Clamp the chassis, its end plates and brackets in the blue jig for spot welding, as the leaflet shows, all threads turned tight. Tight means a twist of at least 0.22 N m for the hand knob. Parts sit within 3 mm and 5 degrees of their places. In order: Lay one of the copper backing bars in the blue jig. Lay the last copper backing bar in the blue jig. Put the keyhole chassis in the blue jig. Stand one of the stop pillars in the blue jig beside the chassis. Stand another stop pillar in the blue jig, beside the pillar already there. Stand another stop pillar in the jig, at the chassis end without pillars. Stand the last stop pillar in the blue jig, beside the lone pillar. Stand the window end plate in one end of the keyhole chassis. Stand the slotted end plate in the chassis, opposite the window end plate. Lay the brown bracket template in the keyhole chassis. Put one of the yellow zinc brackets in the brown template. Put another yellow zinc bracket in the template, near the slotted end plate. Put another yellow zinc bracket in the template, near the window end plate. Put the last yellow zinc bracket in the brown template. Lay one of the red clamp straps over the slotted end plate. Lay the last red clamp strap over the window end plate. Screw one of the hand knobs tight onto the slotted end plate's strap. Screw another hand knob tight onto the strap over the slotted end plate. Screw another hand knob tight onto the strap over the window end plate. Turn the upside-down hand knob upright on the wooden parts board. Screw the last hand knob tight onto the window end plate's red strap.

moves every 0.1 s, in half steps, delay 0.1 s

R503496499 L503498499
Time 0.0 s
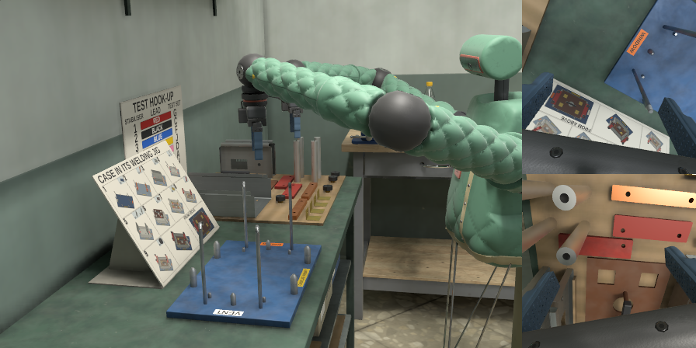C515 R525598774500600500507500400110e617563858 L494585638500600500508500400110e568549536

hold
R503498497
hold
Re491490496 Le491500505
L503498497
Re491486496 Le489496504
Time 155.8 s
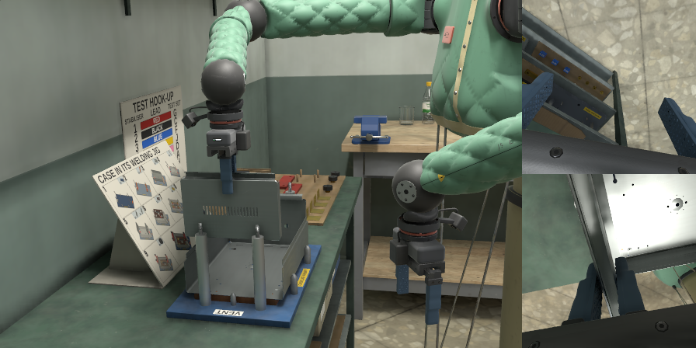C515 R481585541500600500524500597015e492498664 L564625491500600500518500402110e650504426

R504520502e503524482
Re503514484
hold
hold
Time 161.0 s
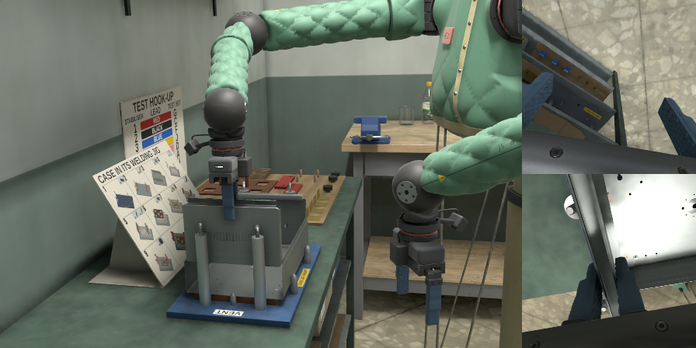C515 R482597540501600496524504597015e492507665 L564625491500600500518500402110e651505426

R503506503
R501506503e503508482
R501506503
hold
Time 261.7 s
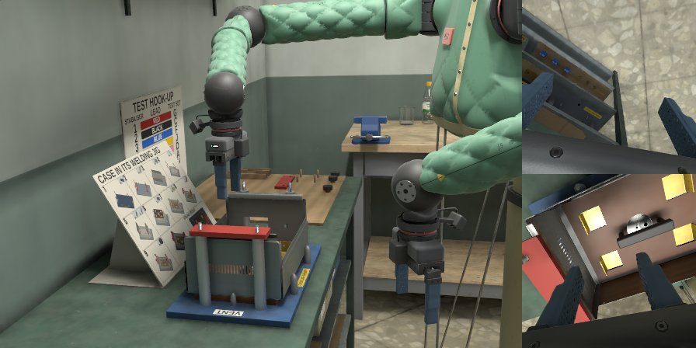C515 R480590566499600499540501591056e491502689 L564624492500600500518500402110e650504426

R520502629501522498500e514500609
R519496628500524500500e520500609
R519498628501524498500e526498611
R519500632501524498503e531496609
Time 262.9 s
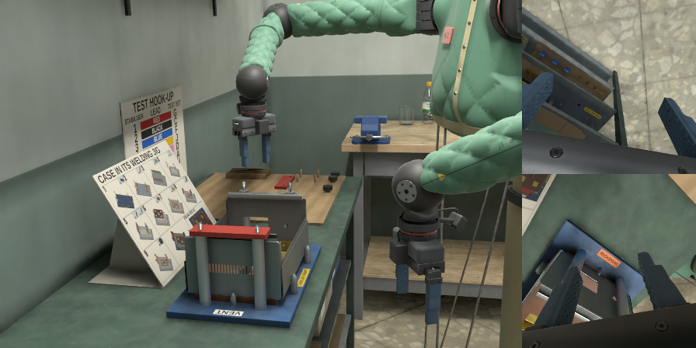C515 R493594645500600500580500560059e519500763 L564625491500600500518500402110e651505426

R517530627502524501500e581514590
R518530625500522500500e582508582
R519532626500522500500
R518530625500524500500
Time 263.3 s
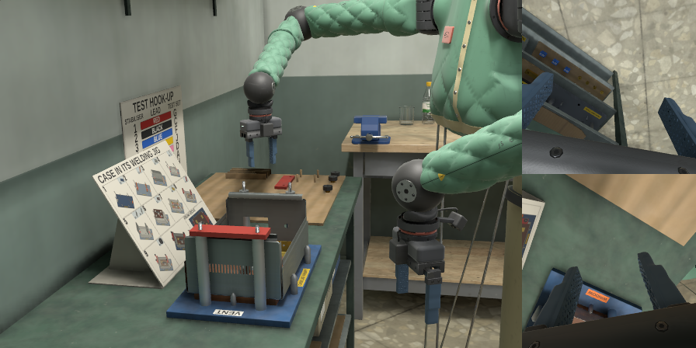C515 R497600670500600500589500546059e537502783 L564624491500600500518500402110e651504426

R518528625502524501500
R519530622503522499500
R519530622500522500500e590498554
R518530624500522500500e589498547
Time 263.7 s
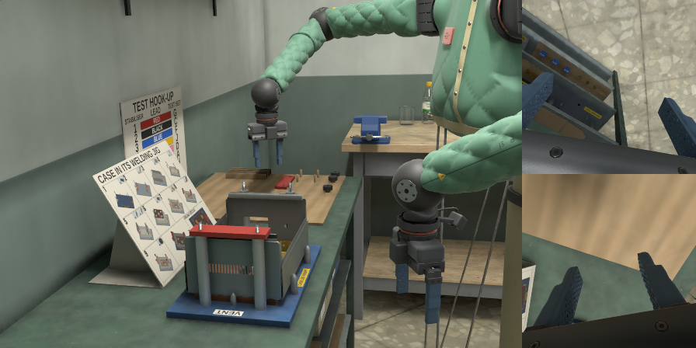C515 R501607696500600500595500531059e559504798 L564624492500600500518500402110e651505426

R518530625500522500500e586496542
R518532624500522500500
R517528621500522500500
R519530626502524501500
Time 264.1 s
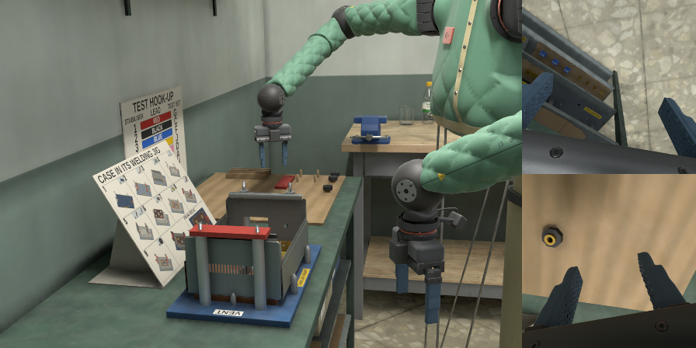C515 R505613719500600500599500517059e580503808 L564624492500600500518500402110e650505426

R518530625502524501500
R517530621500522500500
R517528621500522500500
R519528622502524501500
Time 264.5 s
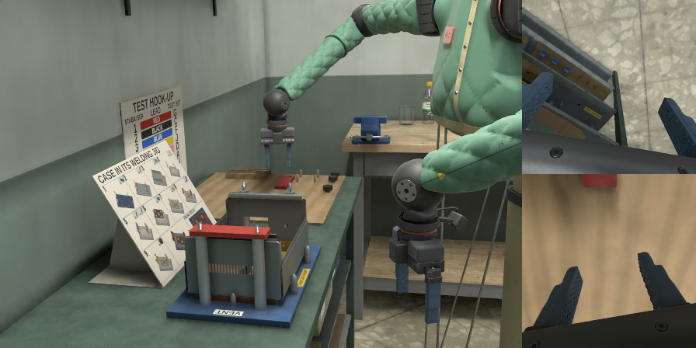C515 R509621748500600499600500498059e598502813 L564624492500600500518500402110e650505426

R519528622502524501500
R517530616500520500500e539498506
R514536598500518500500e519504502
R511542570502514501500
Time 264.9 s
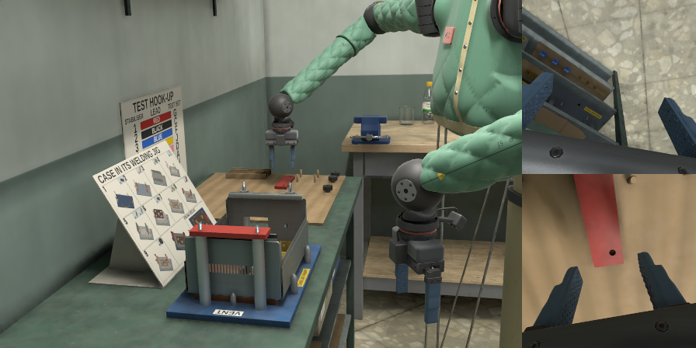C515 R514628773500600500598500482059e609500815 L564624492500600500518500402110e650505426

R507544538
R503540512
R503522499
R503504499
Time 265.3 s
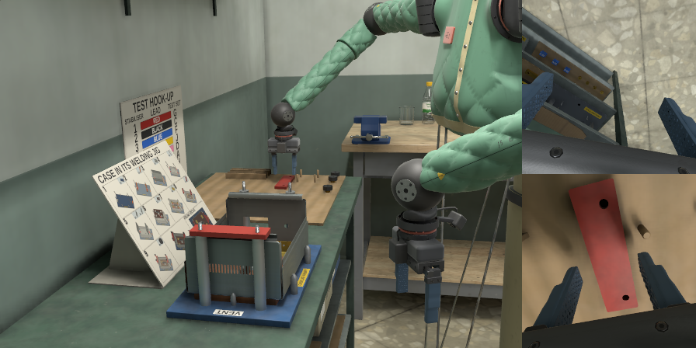C515 R515637783500600500597500476059e607501815 L564624492500600500518500402110e650505426

hold
hold
hold
hold
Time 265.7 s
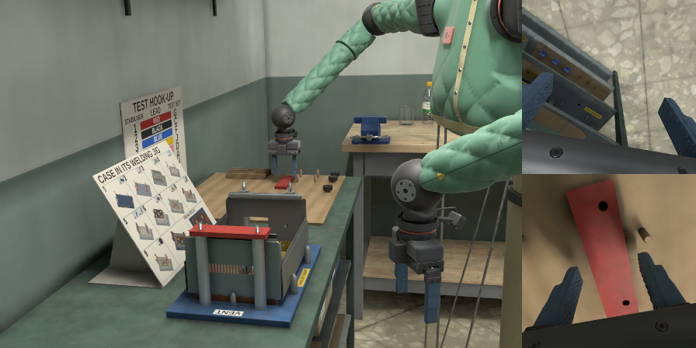C515 R515638783500600500597500476059e607501815 L564624492500600500518500402110e650505426

R500498496
R501498494
hold
hold
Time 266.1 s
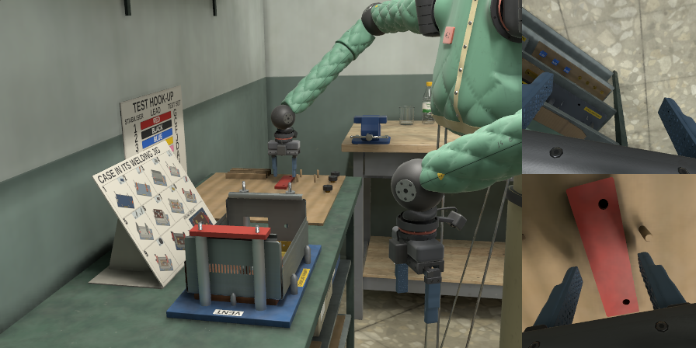C515 R515638783500600500597500476059e606501814 L564624492500600500518500402110e650505426

hold
R503510499
R501522498
R501526498
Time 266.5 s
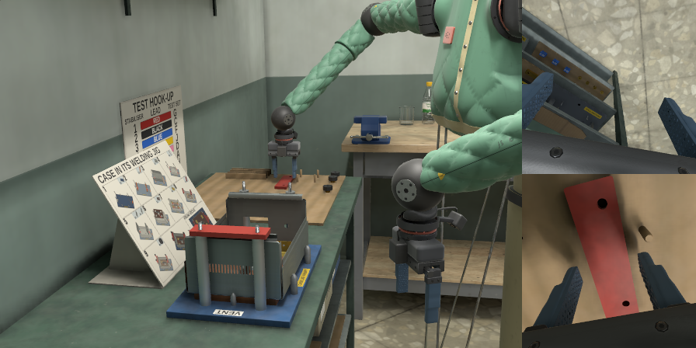C515 R515640783500600500597500476059e605501814 L564624492500600500518500402110e650505426

R501520498
R503510499
hold
hold
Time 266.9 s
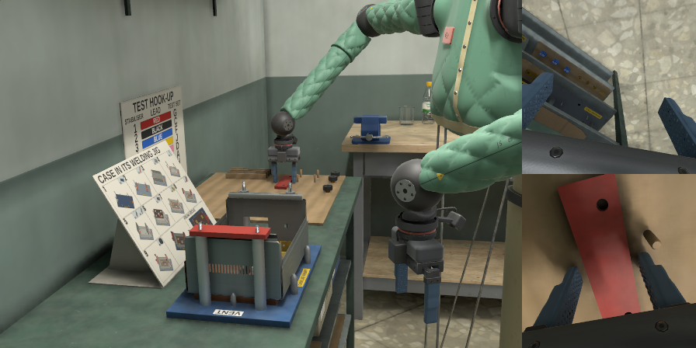C515 R515644783500600500597500476059e602502814 L564624492500600500518500402110e650505426

R503496499500500500460
R501496498500500500460
R501496498500500500460
hold
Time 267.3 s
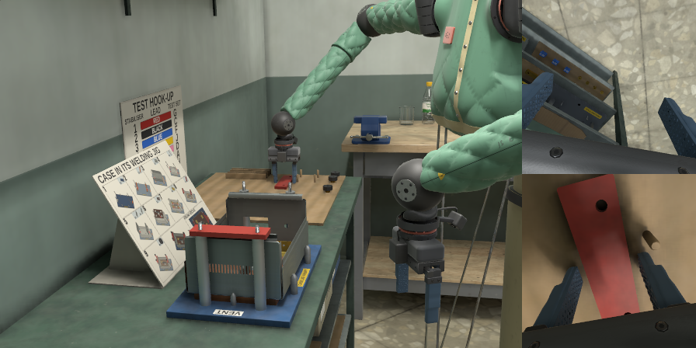C515 R515644783500600500597500476059e602502814 L564624492500600500518500402110e650505426

R503496499500500500460
R503496499499500502490
R503496499499500502490
R503498499500500500490
hold
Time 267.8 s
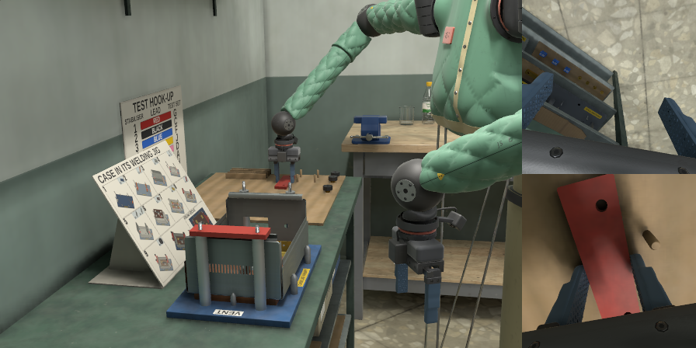C515 R515644783500600500597500476044e602502814 L564624492500600500518500402110e650505426

hold
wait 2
R503478499
R502454496
R499428487500498500500
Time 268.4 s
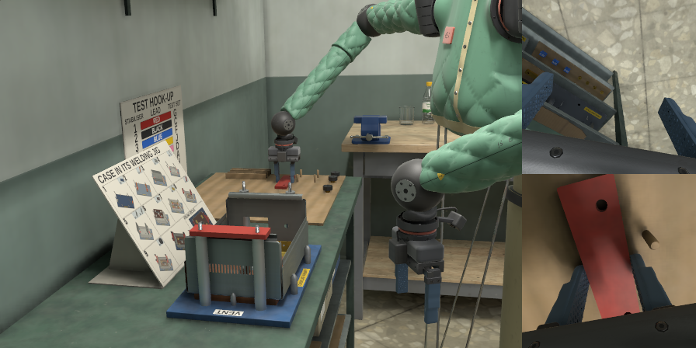C515 R515643783500600500597500476044e603502814 L564624492500600500518500402110e650505426

R501412468500492500500
R498420434500484500500
R495440402500474500500e483506495
R491458380500468500500e457512492
